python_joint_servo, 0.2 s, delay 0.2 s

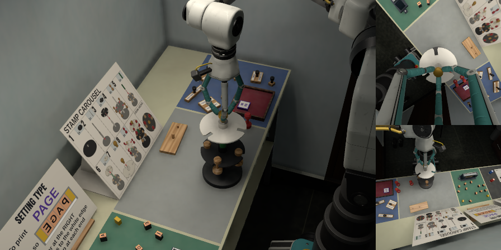R joints 96 37 -86 117 -87 94 -34, 398 -57 257, 0 0 -100, 42 -91 1, 22, tips 0 -17 199, 14 9 199, -15 10 199. Torso joints 308. Base. Camera 74 830 1140, 31 -64 -70, -91 -40 -4
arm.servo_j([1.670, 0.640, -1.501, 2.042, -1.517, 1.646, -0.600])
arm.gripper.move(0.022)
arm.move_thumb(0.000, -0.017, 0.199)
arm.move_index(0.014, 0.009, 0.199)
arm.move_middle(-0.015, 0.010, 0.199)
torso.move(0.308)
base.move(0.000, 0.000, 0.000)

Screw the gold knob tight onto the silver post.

arm.servo_j([1.689, 0.640, -1.519, 2.047, -1.513, 1.628, 0.492])
arm.gripper.move(0.007)
arm.move_thumb(0.000, -0.008, 0.196)
arm.move_index(0.003, 0.002, 0.194)
arm.move_middle(-0.002, 0.001, 0.194)
